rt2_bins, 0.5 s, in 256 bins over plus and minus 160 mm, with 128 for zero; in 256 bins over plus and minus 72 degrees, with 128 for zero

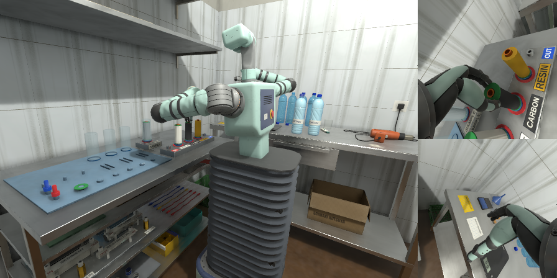R 270 -506 313, 0 0 -100, 50 -87 1, 81, tips 13 -10 103, 18 89 104, 3 90 105. L 446 -92 165, -1 -1 -100, -86 51 0, 39, tips 13 -13 104, 20 -64 105, 6 -65 106. Base. Camera -303 924 393, 49 -83 -26, -86 -52 3

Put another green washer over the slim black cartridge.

0 128 128 128 128 128 128 0 128 128 128 128 128 128 128 128 128 128 128 132 128 128 128 102 128 133 128 128 122 128 128 122 128 128 128 128
